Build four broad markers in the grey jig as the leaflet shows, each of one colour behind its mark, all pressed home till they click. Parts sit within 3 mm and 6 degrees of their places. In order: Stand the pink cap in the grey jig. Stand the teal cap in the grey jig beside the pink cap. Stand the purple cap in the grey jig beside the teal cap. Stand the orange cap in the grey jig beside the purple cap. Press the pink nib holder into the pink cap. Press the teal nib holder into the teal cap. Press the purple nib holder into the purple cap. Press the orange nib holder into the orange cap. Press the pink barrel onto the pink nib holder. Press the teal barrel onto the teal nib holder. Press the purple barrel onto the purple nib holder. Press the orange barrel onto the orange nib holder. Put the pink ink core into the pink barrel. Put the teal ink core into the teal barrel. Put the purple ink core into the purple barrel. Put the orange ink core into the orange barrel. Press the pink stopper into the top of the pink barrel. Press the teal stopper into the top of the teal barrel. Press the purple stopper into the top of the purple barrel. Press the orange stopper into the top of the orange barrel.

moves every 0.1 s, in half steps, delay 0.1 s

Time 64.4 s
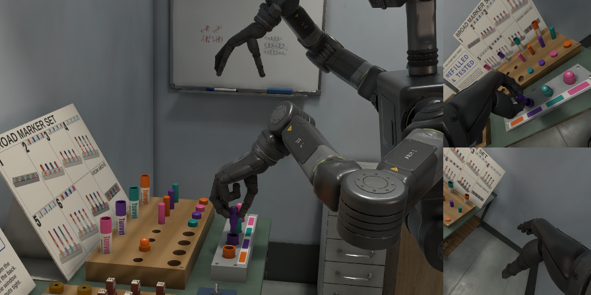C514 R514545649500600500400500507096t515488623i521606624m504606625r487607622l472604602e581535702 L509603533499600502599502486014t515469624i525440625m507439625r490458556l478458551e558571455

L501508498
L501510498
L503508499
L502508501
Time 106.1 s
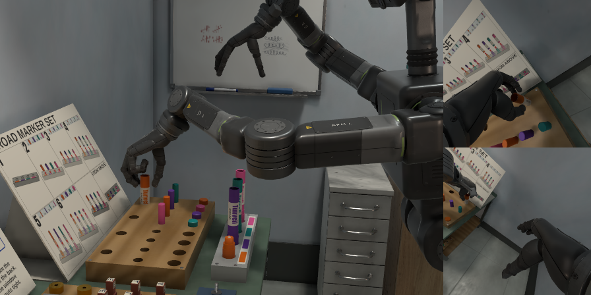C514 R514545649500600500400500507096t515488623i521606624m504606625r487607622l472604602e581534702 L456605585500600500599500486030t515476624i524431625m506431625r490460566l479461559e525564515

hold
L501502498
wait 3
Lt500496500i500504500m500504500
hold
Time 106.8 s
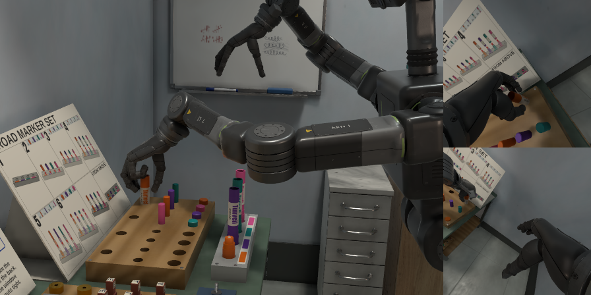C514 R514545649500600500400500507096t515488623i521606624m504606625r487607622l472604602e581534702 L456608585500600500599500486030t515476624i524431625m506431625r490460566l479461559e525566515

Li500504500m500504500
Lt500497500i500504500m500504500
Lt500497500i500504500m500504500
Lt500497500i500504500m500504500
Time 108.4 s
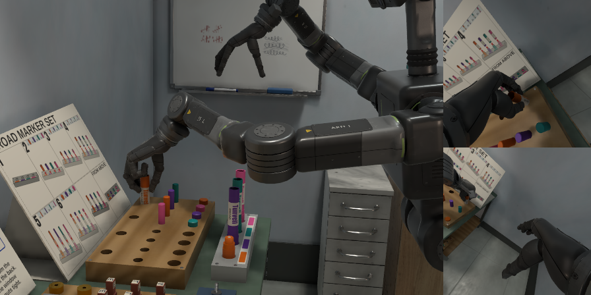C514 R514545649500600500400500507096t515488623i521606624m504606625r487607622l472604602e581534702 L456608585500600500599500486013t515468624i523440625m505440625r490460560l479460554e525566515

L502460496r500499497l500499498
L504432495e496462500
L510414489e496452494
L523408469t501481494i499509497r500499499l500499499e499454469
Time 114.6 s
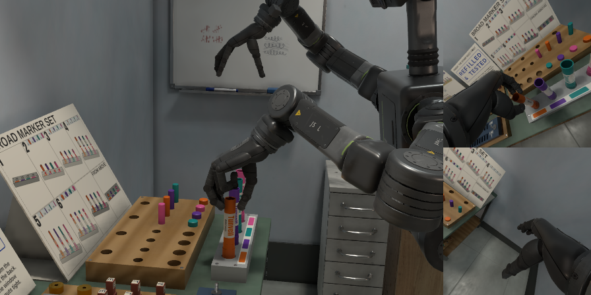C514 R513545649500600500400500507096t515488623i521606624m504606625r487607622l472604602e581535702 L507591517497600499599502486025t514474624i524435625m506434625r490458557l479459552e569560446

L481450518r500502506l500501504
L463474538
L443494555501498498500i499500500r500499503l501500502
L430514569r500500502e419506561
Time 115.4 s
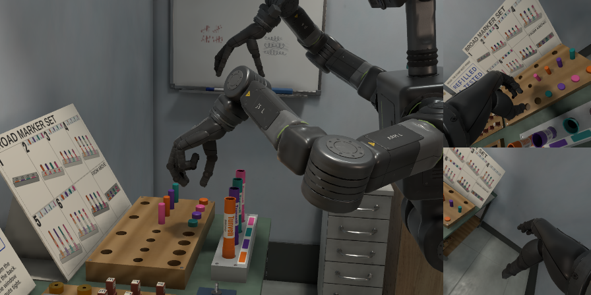C514 R513545649500600500400500507096t515488623i521606624m504606625r487607622l472604602e581535702 L486588537500600500599500486023t515472624i523435625m506434625r490460566l479461559e546560463

L435548564500500500500
L441550556
L452552546502500501500
L472546527
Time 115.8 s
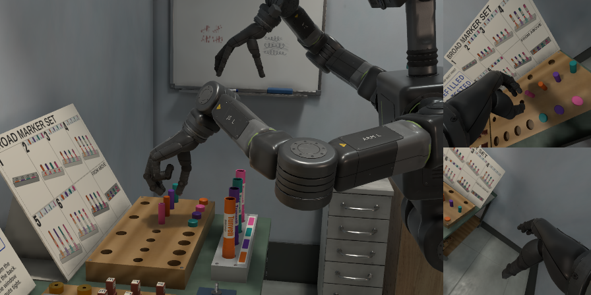C514 R513545649500600500400500507096t515488623i521606624m504606625r487607622l472604602e581535702 L473598550501600499599499486023t515472624i523435625m506434625r490460566l479461559e536565477

L486540511e497514512
L497532501
L500522500
hold
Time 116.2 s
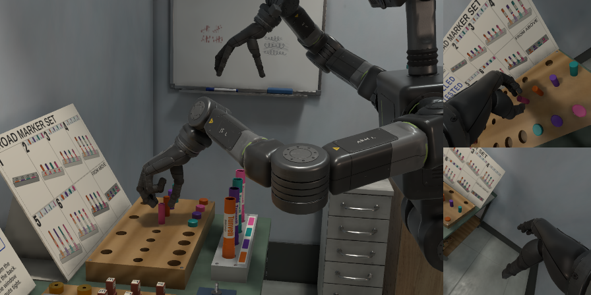C514 R514545649500600500400500507096t515488623i521606624m504606625r487607622l472604602e581535702 L470606553500600500599500486023t515472624i523435625m506434625r490460566l479461559e535568481

L501502498
hold
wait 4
Lt500495500i500504501m500505501
Li500509500m500509500
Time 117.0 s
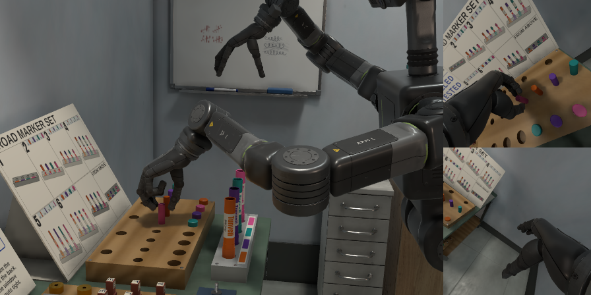C514 R513545649500600500400500507096t515488623i521606624m504606625r487607622l472604602e581535702 L470607553500600500599500486023t515472624i523435625m506434625r490460566l479461559e535569481

Lt500495500i500505500m500505500
Lt500495500i500506500m500505500
Lt500495500
Lt501497499i500502499m500502499
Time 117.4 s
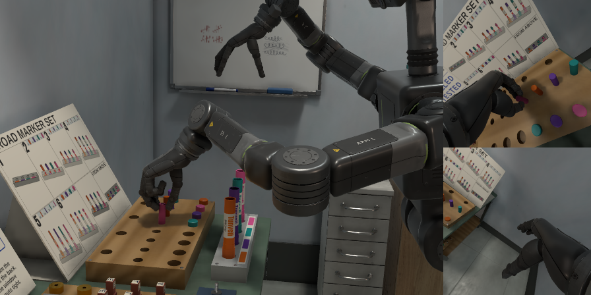C514 R513545649500600500400500507096t515488623i521606624m504606625r487607622l472604602e581535702 L470607553500600500599500486011t515467625i523441625m506441625r490460566l479461559e535569481

Lt501493497i499503498m500504498r500500497l500500498
Ll501500497
Lt500492498i499504499m500504499
L503490499r500500497l501499497
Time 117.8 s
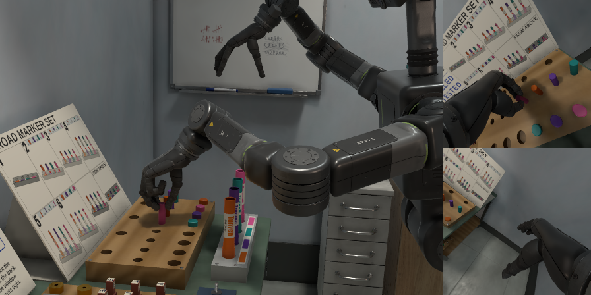C514 R513545649500600500400500507096t515488623i521606624m504606625r487607622l472604602e581535702 L470607553500600500599500486008t515465624i523442625m507442625r490460564l479461558e535569481

L503474499
L503448499i500504499m499504498r500500497l500500498
L506424501r500500497l500500498
L520406505
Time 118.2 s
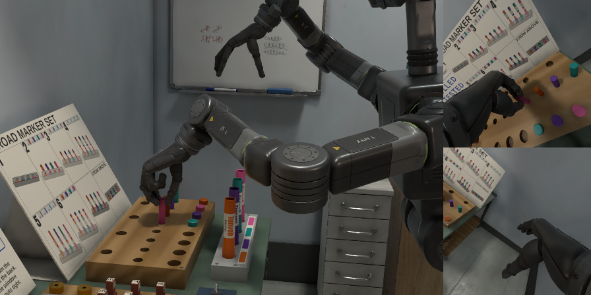C514 R513545649500600500400500507096t515488623i521606624m504606625r487607622l472604602e581535702 L470602553500600500599500486008t515465624i523443625m507442625r491460561l479460555e534567481

L541400510
L564404519r499499498l500499498e495450502
L582418523e496454503
L596434527e497462505
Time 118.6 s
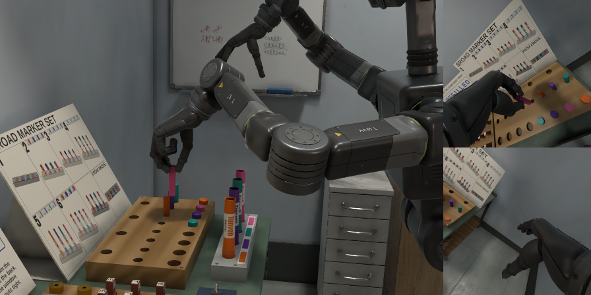C514 R513545649500600500400500507096t515488623i521606624m504606625r487607622l472604602e581535702 L477583555500600500599500486007t515465624i524443625m506442625r490460559l479460553e533558482

L606448529
L607462530r500498499l500499500
L601474529e498454510
L586484524e504436502
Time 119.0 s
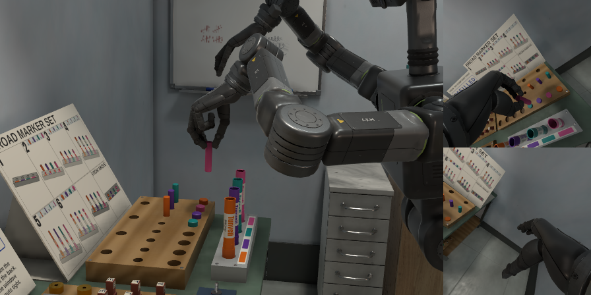C514 R514545649500600500400500507096t515488623i521606624m504606625r487607622l472604602e581534702 L498572561499600500599501486007t515465624i524443625m506442625r490459557l478459552e532552483

L570494519e504446506
L550504512
L526510506
L511512501
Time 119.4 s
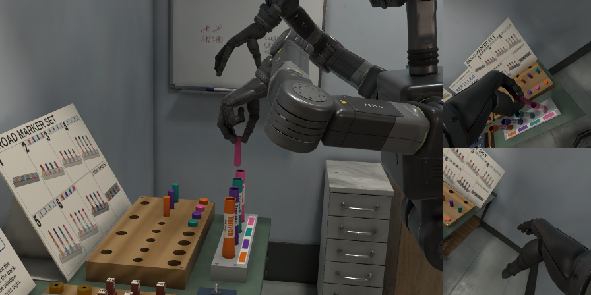C514 R514545649500600500400500507096t515488623i521606624m504606625r487607622l472604602e581534702 L512571565499600500599501486007t515465624i524443625m506442625r490457557l478458552e533543485

hold
hold
hold
hold
hold
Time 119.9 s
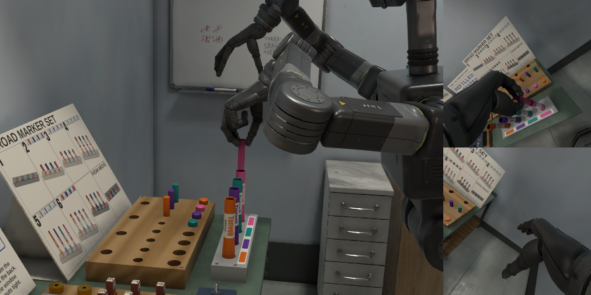C514 R513545649500600500400500507096t515488623i521606624m504606625r487607622l472604602e581535702 L513572565500600500599500486007t515465624i524443625m506442625r490457557l478458552e533543485

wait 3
L501502498
L501504498
L503508499
L503508499
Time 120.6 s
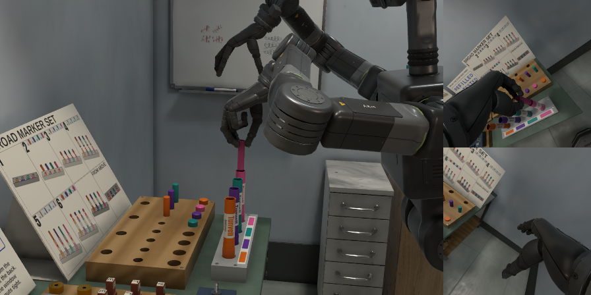C514 R513545649500600500400500507096t515488623i521606624m504606625r487607622l472604602e581535702 L513573565500600500599500486007t515465624i524443625m506442625r490457557l478458552e533544485

L503510499
L501508498
hold
hold
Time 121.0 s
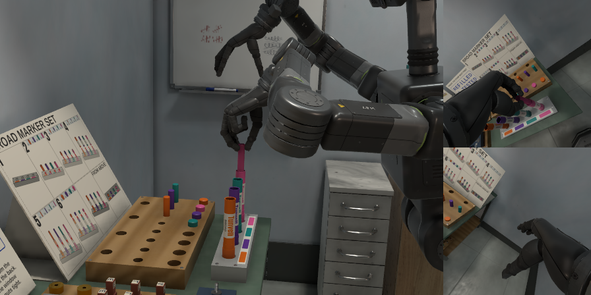C514 R513545649500600500400500507096t515488623i521606624m504606625r487607622l472604602e581535702 L513575566500600500599500486007t515465624i524443625m506442625r490457557l478458552e532545485

hold
L503508499
L503520499
L503532499
L502538496
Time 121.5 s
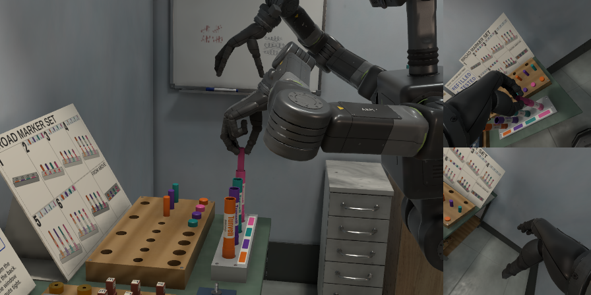C514 R513545649500600500400500507096t515488623i521606624m504606625r487607622l472604602e581535702 L513578566500600500599500486007t515465624i524443625m506442625r490457557l478458552e532546485

L502536496
L504530497
L503520499
L503512499t500495498i499503499m500503499
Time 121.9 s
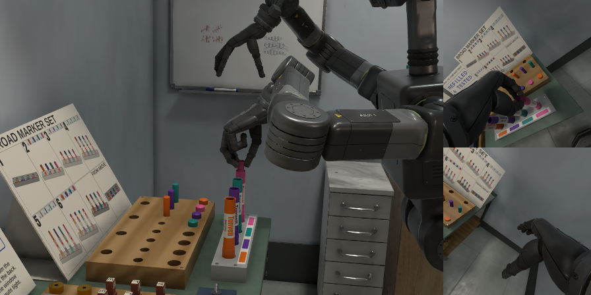C514 R513545649500600500400500507096t515488623i521606624m504606625r487607622l472604602e581535702 L513585565500600500599500486007t515465624i524443625m506442625r490457557l478458552e532551484

Lt500498500i500501500m500501500
L501500498t500501500i500499500m500499500
Lt500501500i500499500m500499500
L501496498t500502500i500498500m500498500
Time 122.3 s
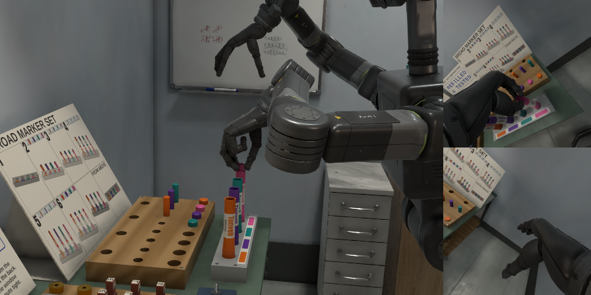C514 R513545649500600500400500507096t515488623i521606624m504606625r487607622l472604602e581535702 L513587566500600500599500486010t515466625i524442626m506442625r490457557l478458552e532552484

L497488501t500502500i500497500m500497500
L490478507t500505500i500493500m500494500r500501501l500501501
L469478519m500494500r500501504l501502503e492482523
L446486530l500501502
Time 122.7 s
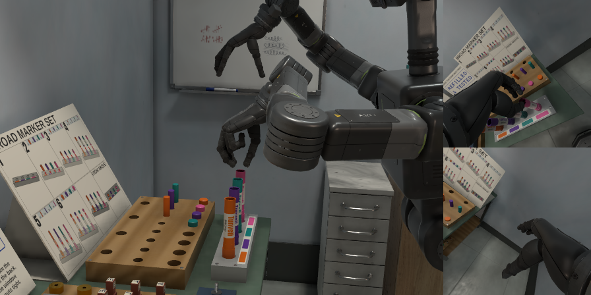C514 R513545649500600500400500507096t515488623i521606624m504606625r487607622l472604602e581535702 L511584567500600500599500486017t514470625i524437625m506437625r490458557l478459552e532551484

L426500541r500501503l501501505
L416514547r500502504l500501504
L415526549l500501504
L415534549r500501503l500501502
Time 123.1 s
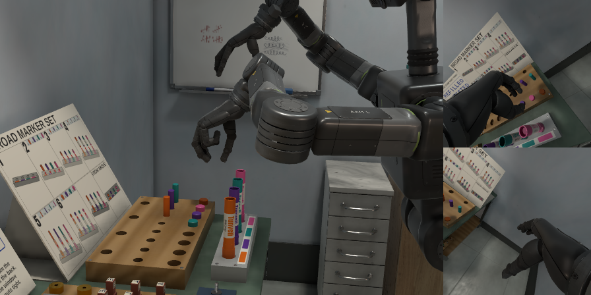C514 R513545649500600500400500507096t515488623i521606624m504606625r487607622l472604602e581535702 L496585576501600500599499486022t514472624i524435626m506434625r490460562l478461557e529550493

L422544545r500500502l501500502e485518555
L428552541
L440556534r500499502
L456558524
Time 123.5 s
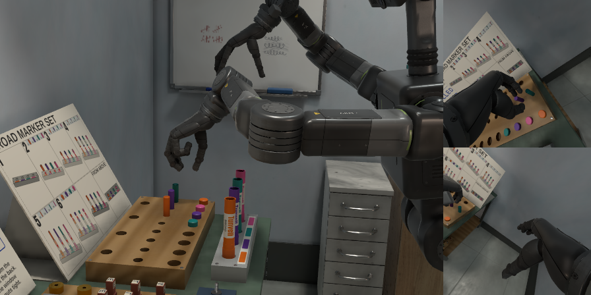C514 R513545649500600500400500507096t515488623i521606624m504606625r487607622l472604602e581535702 L480595585501600500599499486023t514472624i524435626m506434625r490460565l479461559e526554504

L474550512
L487542505
L496528503
L500520500
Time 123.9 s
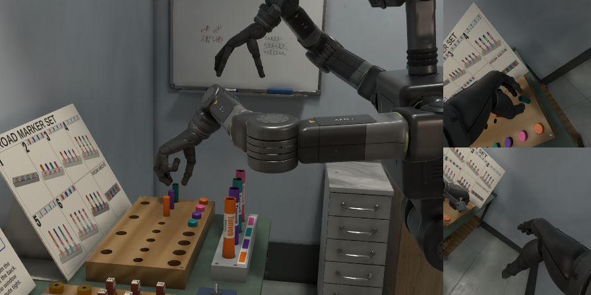C514 R513545649500600500400500507096t515488623i521606624m504606625r487607622l472604602e581534702 L475605588500600500599500486023t514472624i524435626m506434625r490460566l479461560e525560509

L503508499
hold
hold
L501498498
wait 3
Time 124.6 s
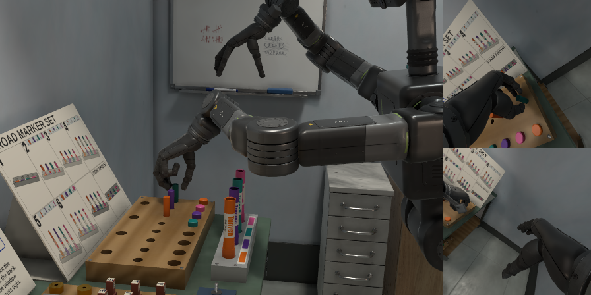C514 R513545649500600500400500507096t515488623i521606624m504606625r487607622l472604602e581535702 L475607588500600500599500486023t514472624i524435626m506434625r490460566l479461560e525562509

Lt501495500i500506500m500505500
hold
Lt500495500i500506500m500505500
Lt500495500i500505500m500505500
Lt500496500m500505500
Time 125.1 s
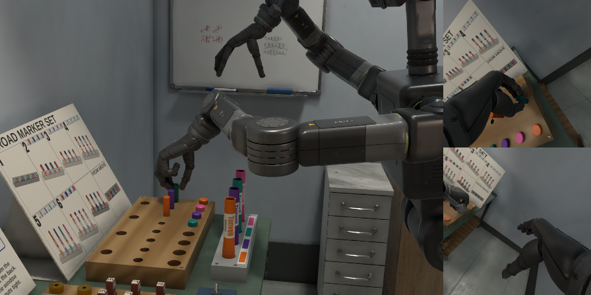C514 R513545649500600500400500507096t515488623i521606624m504606625r487607622l472604602e581535702 L475607588500600500599500486012t515467624i524441626m506439626r490460566l479461560e525562509

Lt500496499i499503499m500502499r500500499
Lt501493497i499504498m500503498r500500497l500500497
Lt501492497
Lt501493498m500504499r500500497
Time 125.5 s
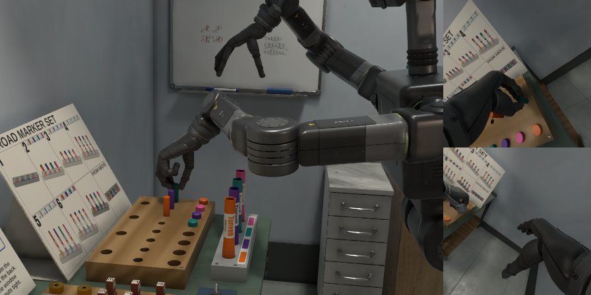C514 R513545649500600500400500507096t515488623i521606624m504606625r487607622l472604602e581535702 L475607588500600500599500486008t515465624i524443625m506441625r490460564l479461558e525562509

L503490499t500495499m500503499r500500497l500500498
L503476499i499503500l500500498
L504452497r500499497l500499498e498470499
L505432494l500499498
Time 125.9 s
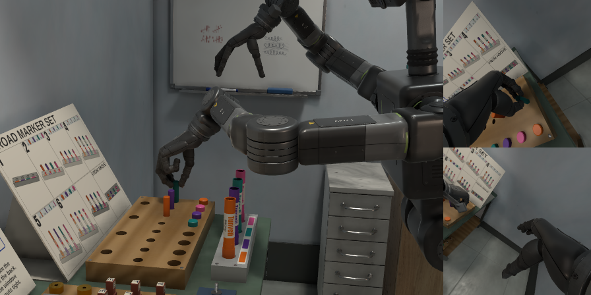C514 R513545649500600500400500507096t515488623i521606624m504606625r487607622l472604602e581535702 L475604588500600500599500486008t515465624i524443626m506442625r490460561l479461555e525561509

L516418481
L532412464
L549416446
L561426436t501493499
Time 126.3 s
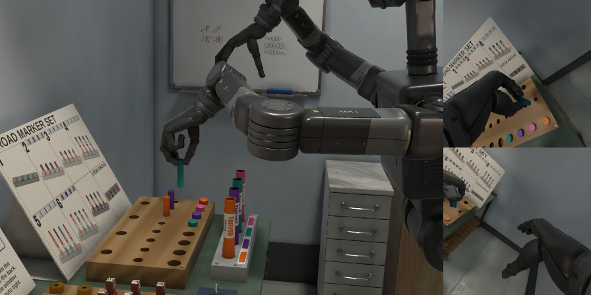C514 R513545649500600500400500507096t515488623i521606624m504606625r487607622l472604602e581535702 L479588584500600500599500486008t515465624i524443626m506442625r490459559l478460554e525553506

L567436427t501492498i500503499m500504499r500499499l500499499e522466429
L570446425i499504498
L574452422m500504498r499499498l500499498
L575460420
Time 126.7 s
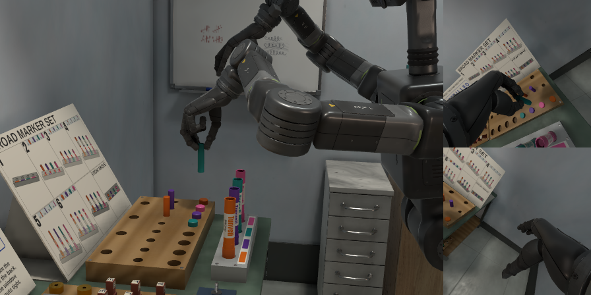C514 R513545649500600500400500507096t515488623i521606624m504606625r487607622l472604602e581534702 L492576570499600501599501486007t515465624i524444626m506441626r490458558l478459553e530546491

L571466423
L566476429
L556488440
L544500452
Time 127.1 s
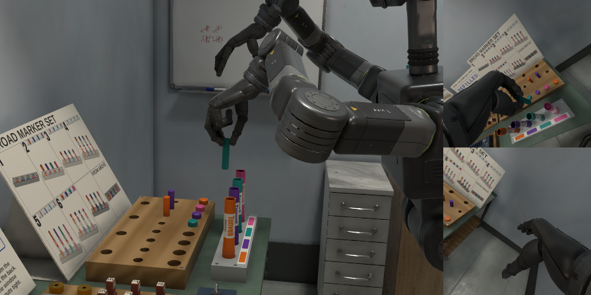C514 R513545649500600500400500507096t515488623i521606624m504606625r487607622l472604602e581534702 L506570555499600501599501486007t515465624i523444625m506442625r490458557l478458552e537545477

L530508468
L517514483t501493498i500503499
L507512494t501495498i500502499m500503499
Lr500500501l501501501
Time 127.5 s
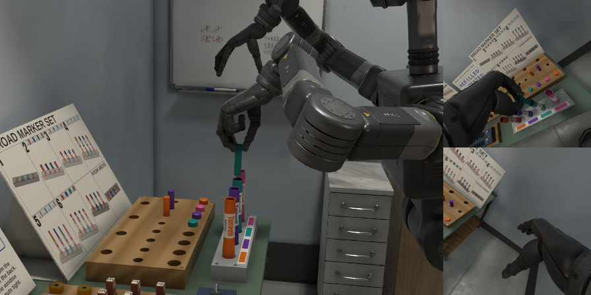C514 R513545649500600500400500507096t515488623i521606624m504606625r487607622l472604602e581534702 L511572549500600500599500486007t515465624i524443625m506442625r490458557l478458552e541546470

hold
hold
hold
hold
hold
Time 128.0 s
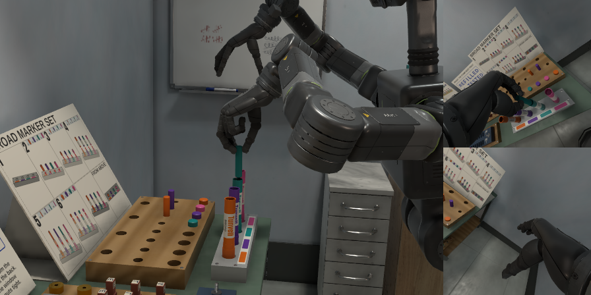C514 R513545649500600500400500507096t515488623i521606624m504606625r487607622l472604602e581534702 L511572549500600500599500486007t515465624i524443625m506442625r490458558l478459553e541547469

hold
L502500501497500501500
L502502501496500503500e498492504
L502504501496500505500
L503506499
L503508499
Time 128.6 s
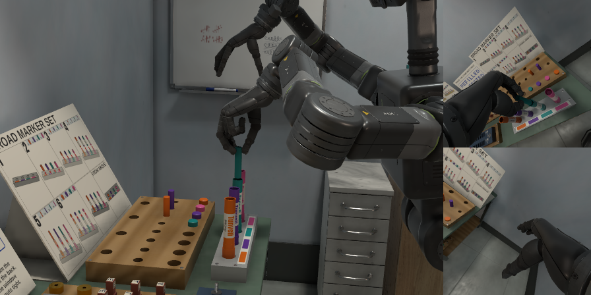C514 R513545649500600500400500507096t515488623i521606624m504606625r487607622l472604602e581535702 L511573549498600498599501486007t515465624i524443625m506442625r490458558l478459553e541545470

L501510498
L501508498
hold
hold
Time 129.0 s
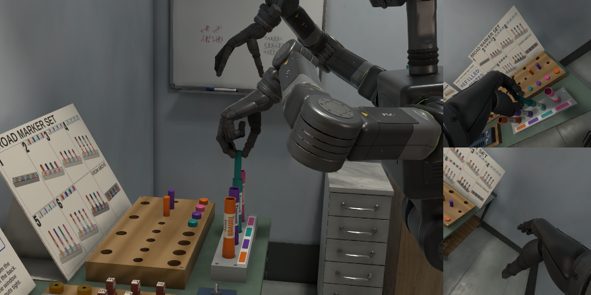C514 R513545649500600500400500507096t515488623i521606624m504606625r487607622l472604602e581535702 L511575549498600498599502486007t515465624i524443625m506442625r490458558l478459553e541547470

L503498499
hold
L503500499
L503508499
L503520499
L501532498
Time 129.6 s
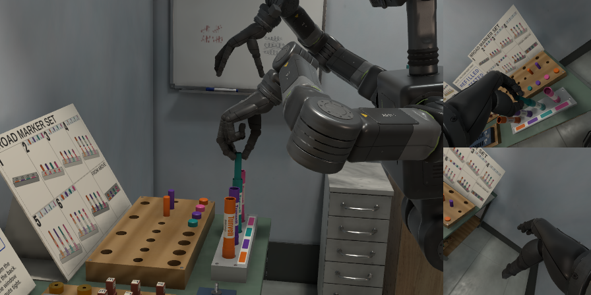C514 R513545649500600500400500507096t515488623i521606624m504606625r487607622l472604602e581534702 L511577549498600498599502486007t515465624i524443625m506442625r490458558l478459553e541547470

L501538498
L503536499
L503530499
L503520499
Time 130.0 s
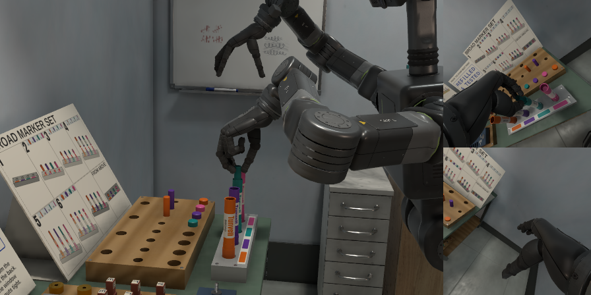C514 R513545649500600500400500507096t515488623i521606624m504606625r487607622l472604602e581535702 L511584549498600498599502486007t515465624i524443625m506442625r490458558l478459553e541551469

L503512499t501496499i500501500l500500501
Lt500499500m500501500l500500501
Lt500501500i500499500m500499500l500500499
Lt500501500i500499500m500498500l500500499
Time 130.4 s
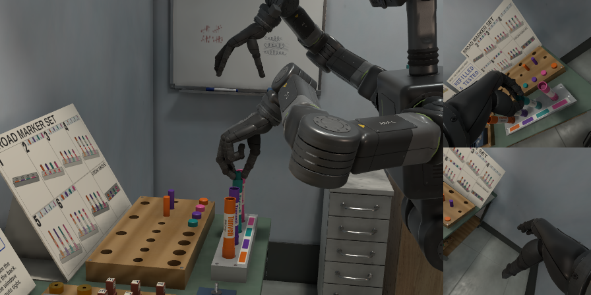C514 R513545649500600500400500507096t515488623i521606624m504606625r487607622l472604602e581535702 L511587549498600498599502486008t515466624i524443625m506441626r490458558l478459553e541553469

L500496500t500502500i500498500m500498500
L496488503t500503500i500497500m500497500
L489480508t500506500i500493500m500494500r500500501l501500501
L470482521t500504500r500502503l501502503
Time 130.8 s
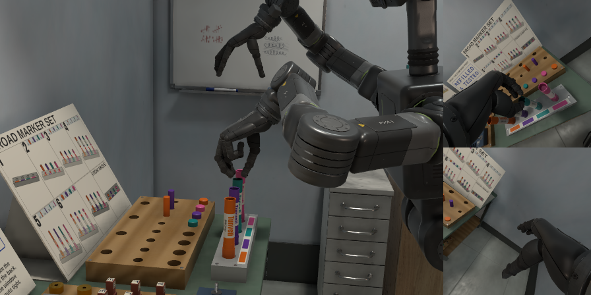C514 R513545649500600500400500507096t515488623i521606624m504606625r487607622l472604602e581535702 L510585550498600498599502486014t515468624i524440625m506438626r490458558l478459553e541553469

L448490535503500499500t500503500m500497500r500502504
L428504550r500502504l501502503e467498551
L418516557i499499500l500500502
L418526559r500500502
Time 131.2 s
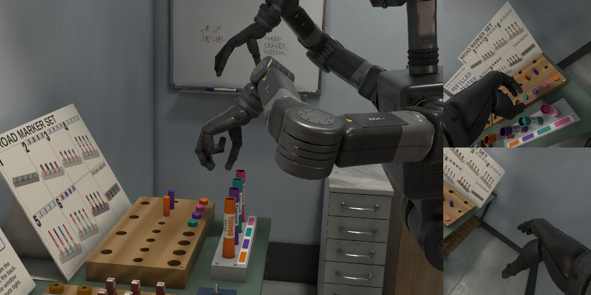C514 R513545649500600500400500507096t515488623i521606624m504606625r487607622l472604602e581534702 L499585558499600499599501486022t515472624i524435625m506434626r490460563l479462556e536552476

L420534558503500499500r500500502l500500502
L421540556
L425546551r500500502l501500502
L438552544
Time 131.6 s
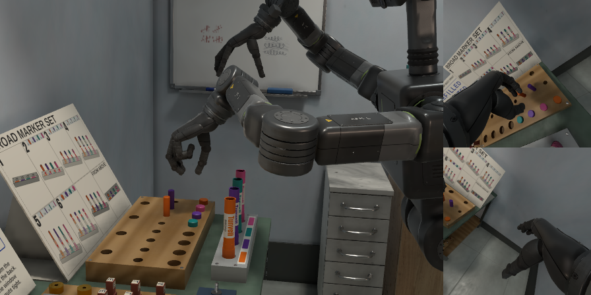C514 R513545649500600500400500507096t515488623i521606624m504606625r487607622l472604602e581534702 L482592570501600499599499486023t515472624i523434625m506434626r490460565l478462558e530555490

L454554532e488522541
L473550516
L489542506
L500532500502500501500
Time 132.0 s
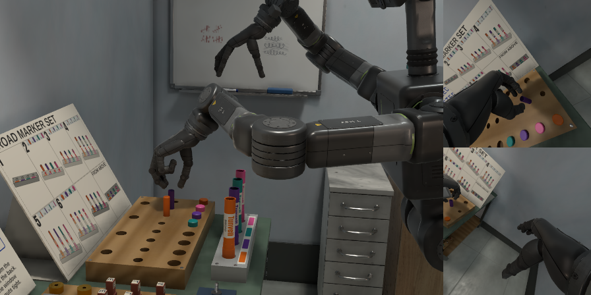C514 R513545649500600500400500507096t515488623i521606624m504606625r487607622l472604602e581535702 L473603576500600499599500486023t515472624i523434625m506434626r490460566l479461559e527560499

L503520499
L501508498
L501502498
hold
